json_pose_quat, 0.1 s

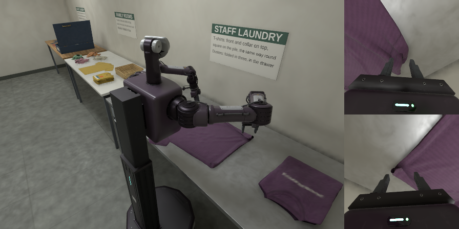R 590 -260 893, 18 10 -98, -69 73 -5, 68. L 645 259 881, 14 -21 -97, 85 52 1, 44. Base. Camera -429 -747 1693, 52 66 -54, 77 -64 -4
{"right": {"position": [0.590, -0.260, 0.893], "rotation": [0.100, -0.370, 0.924, 0.013], "gripper": 0.068}, "left": {"position": [0.645, 0.259, 0.881], "rotation": [0.116, 0.485, 0.865, -0.058], "gripper": 0.044}, "base": [0.000, 0.000, 0.000]}

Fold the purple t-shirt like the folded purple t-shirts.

{"right": {"position": [0.595, -0.258, 0.891], "rotation": [0.080, -0.437, 0.896, 0.011]}, "left": {"position": [0.648, 0.256, 0.877], "rotation": [0.098, 0.505, 0.856, -0.049]}}
